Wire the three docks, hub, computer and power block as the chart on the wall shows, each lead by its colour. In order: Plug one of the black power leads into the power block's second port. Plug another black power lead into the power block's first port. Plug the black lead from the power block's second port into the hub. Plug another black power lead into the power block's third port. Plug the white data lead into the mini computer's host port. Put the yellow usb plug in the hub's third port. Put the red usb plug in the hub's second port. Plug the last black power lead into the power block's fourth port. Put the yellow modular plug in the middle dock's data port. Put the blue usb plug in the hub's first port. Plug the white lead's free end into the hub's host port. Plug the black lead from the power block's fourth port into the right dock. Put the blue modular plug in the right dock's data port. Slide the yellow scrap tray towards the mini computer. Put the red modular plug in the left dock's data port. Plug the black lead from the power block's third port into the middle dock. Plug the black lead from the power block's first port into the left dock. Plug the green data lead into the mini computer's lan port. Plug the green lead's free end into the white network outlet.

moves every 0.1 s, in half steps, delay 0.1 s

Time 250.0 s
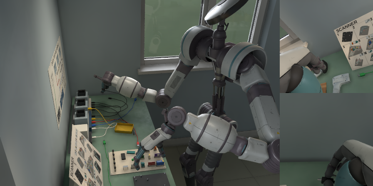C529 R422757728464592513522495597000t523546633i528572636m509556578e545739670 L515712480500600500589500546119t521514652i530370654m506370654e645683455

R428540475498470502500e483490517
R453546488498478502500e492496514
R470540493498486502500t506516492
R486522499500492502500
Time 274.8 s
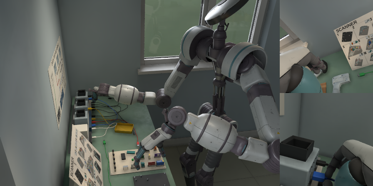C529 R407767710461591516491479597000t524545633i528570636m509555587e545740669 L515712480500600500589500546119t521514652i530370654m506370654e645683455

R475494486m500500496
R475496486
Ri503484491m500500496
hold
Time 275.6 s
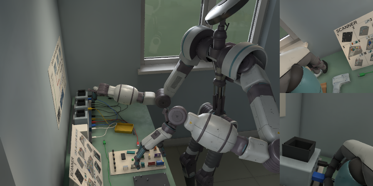C529 R406766709461591516492479597000t524549632i528568635m509556579e544739668 L515711480500600500589500546119t521514652i530370654m506370654e645683455

R502500502t500492500i498507499m500499511
R502498500t499488501i496512500m500501509e503500508
R513494502t499487502i497513502m500500508
R532484506t500493501i499507501
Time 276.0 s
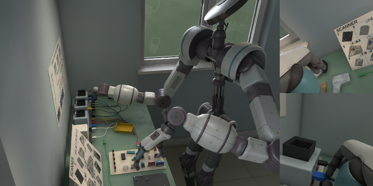C529 R406766708461591516491479597005t524541633i527577634m509555589e545740669 L514712480500600501589500546119t521513652i530370654m506370654e645683455

R551470503498502500500t500498500i500501500
R566446494496506501500i500499500e545518502
R572446471494508501500e548514518
R578472437492510501500e553514521
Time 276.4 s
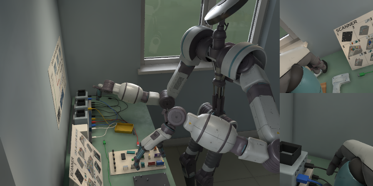C529 R417758709460590515494481598010t524536633i526580635m509554593e552742670 L515712480500600501589500546119t521514652i530370654m506370654e645683455

R579502412492510499500e553512521
R577518400492510499500e548512518
R573520399492510499500e545514490
R573524397490510500500e547516455
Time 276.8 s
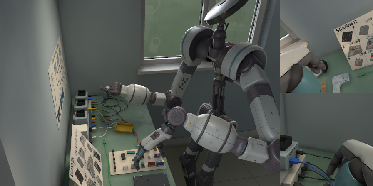C529 R433758691460591514501486599010t524536633i526580635m509554593e564745674 L515712480500600501589500546119t521514652i530370654m506370654e645683455

R572522395490510500500e549516436
R572522395492510499500e551514432
R573524399492512499500e552512431
R573522397492512499500e552508431
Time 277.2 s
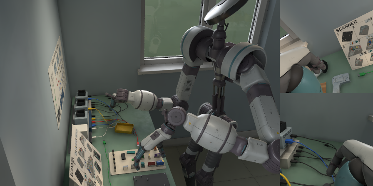C529 R448763671460591511508492599010t524536633i526580635m509554593e574748664 L515712480500600501589499546119t521514652i530370654m506370654e645683455

R573520397492510501500e553504435
R573524397492510501500e547502467
R573530401492510501500e539502489
R570536404492510501500e526502507
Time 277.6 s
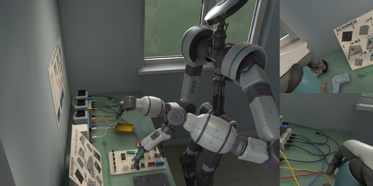C529 R463767650459591509516497599010t524536633i526580635m509554593e585750653 L515712480500600501589500546119t521513652i530370654m506370654e645683455

R560552420492510499500e522502510
R544562441494508499500e514500512
R528562462494506499500e515500503
R518552476e509500506
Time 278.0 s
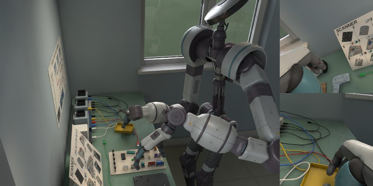C529 R474778636458591508522502598010t524536633i526580635m509554593e591750654 L515712480500600500589500546119t521514652i530370654m506370654e645683455

R510534486e500500512
R503514493498500500500e496500511
hold
hold
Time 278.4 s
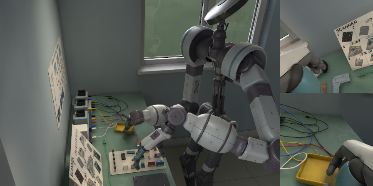C529 R476784633458591507523503597010t524536633i526580635m509554593e591750656 L515712480500600500589500546119t521513652i530370654m506370654e645683455

hold
hold
R496504503
R491510506
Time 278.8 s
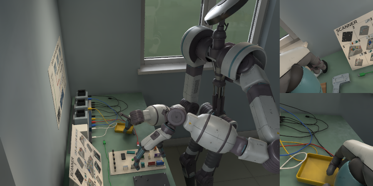C529 R476784633459591507523504597010t524536633i526580635m509554593e591750656 L515712480500600501589500546119t521514652i530370654m506370654e645683455

R483516509
R480520512
R483524509
R489524506
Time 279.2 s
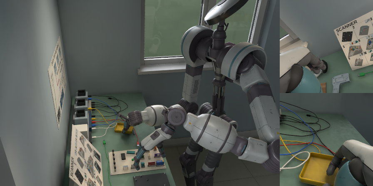C529 R472787635459591507523503597010t524536633i526580635m509554593e590750656 L515712480500600500589500546119t521514652i530370654m506370654e645683455

R494520503
R498512500
R500506500
hold
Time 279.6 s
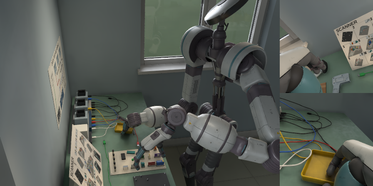C529 R471791635459591507523503597010t524536633i526580635m509554593e589750656 L515712480500600500589500546119t521514652i530370654m506370654e645683455

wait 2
Rt500503500i500497500
Rt500504500i501495500
Ri501495500
Rt500503500i501495500
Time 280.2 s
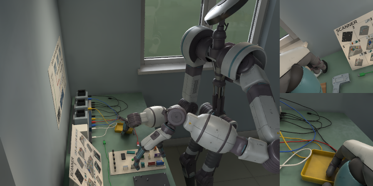C529 R471791636459591506523504597006t524539633i527576635m509554593e589750656 L515712480500600501589500546119t521514652i530370654m506370654e645683455

Ri500495500
Rt500503500i500495500
Rt500503500i500495500
Rt500504500i501495500
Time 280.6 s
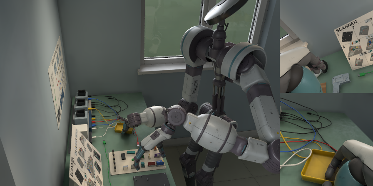C529 R471791636459591506523504597000t524542633i527570635m509554593e589750656 L515712480500600500589500546119t521514652i530370654m506370654e645683455

Rt500504500i501495500
Rt500501500
Rt500501499i500499499
Rt501504497i501497497m500500497
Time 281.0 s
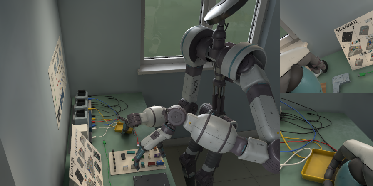C529 R471791636459591506523504597000t524545634i528566636m509554593e589750656 L515712480500600500589500546119t521514652i530370654m506370654e645683455

Rt501507496i501494496m500499496
Rm500500496
Rt501507497i501493497m500500496
Rm500500496
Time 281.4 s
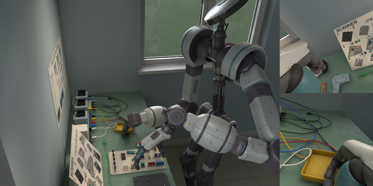C529 R471791636459591507523503597000t524546632i528565634m509554588e589750656 L515712480500600500589500546119t521514652i530370654m506370654e645683455

R499502494500498498500m500500496
R497502484500496498500m500500496
R495502472500494500500m500500496
R493500461498492500500e491500494
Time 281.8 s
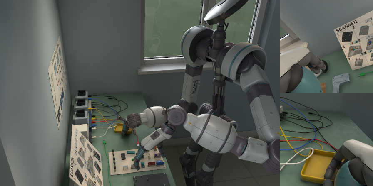C529 R471791634459591506521503598000t524546632i528565635m509554583e589750656 L515712480500600500589500546119t521514652i530370654m506370654e645683455

R487500452498488500500m500501497
R479500451500486500500
R470500457500486500500
R458500471498488500500
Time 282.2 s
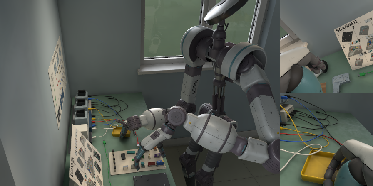C529 R468791624459591503513503599000t524546632i528565635m509555580e586750653 L515712480500600500589500546119t521514652i530370654m506370654e645683455

R448500481498490500500
R445500490498490500500e455494500
R448500493500492500500e456494504
R455500496500492500500
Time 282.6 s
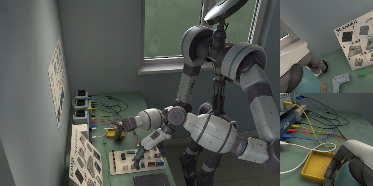C529 R458791620459591500506503600000t524546632i528565635m509555580e578749651 L515712480500600500589500546119t521514652i530370654m506370654e645683455

R466502494498494500500
R475498496498496500500
R483498497
R492498499500498502500
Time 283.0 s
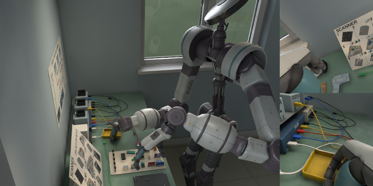C529 R451791619459591498503503600000t525546632i528565635m509555580e571748651 L515712480500600500589500546119t521513652i530370654m506370654e645683455

hold
hold
hold
Rt500504499i500496498
Rt500499500i500499500
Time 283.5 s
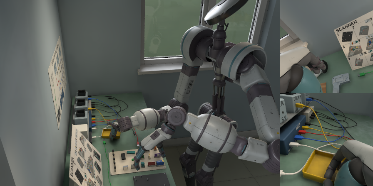C529 R450791619458591498502503600000t525546632i528565635m509555580e571748651 L515712480500600500589500546119t521514652i530370654m506370654e645683455

Ri500501500
hold
Rt500499500i500501500
Ri500502500
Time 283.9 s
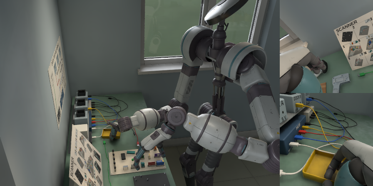C529 R450791619458591498502503600000t524544633i528566635m509555580e571748651 L515712480500600500589500546119t521514652i530370654m506370654e645683455

Rt500495500i499506499m500500501
Rt500491500i499512500m500499506
Rt500489500i498513500m500500507
Rt500493500m500500508
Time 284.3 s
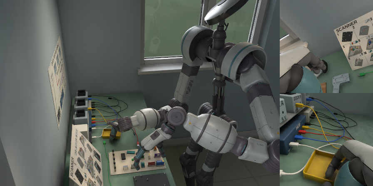C529 R450791619458591498502503600007t524538633i527575635m509554583e571748651 L515712480500600500589500546119t521514652i530370654m506370654e645683455

Rt500498500m500500507
hold
Rt500502500m500500503
hold
